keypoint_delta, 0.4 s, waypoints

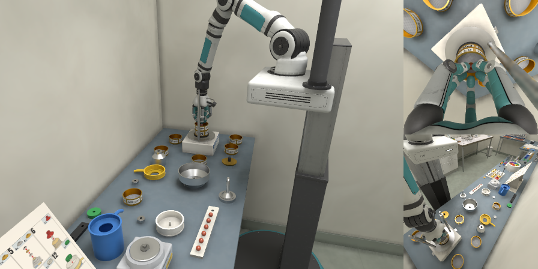R 6 576 1493, 0 100 0, -97 0 23, 18, tips 0 -16 147, 16 -5 147, 11 14 147, -10 14 146, -15 -5 147. Base. Camera 749, 0 41 91, 100 -1 0

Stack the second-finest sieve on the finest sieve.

R500490500507500498491500502t500495500i503499499m501503500r497503501l496498500 B500500500
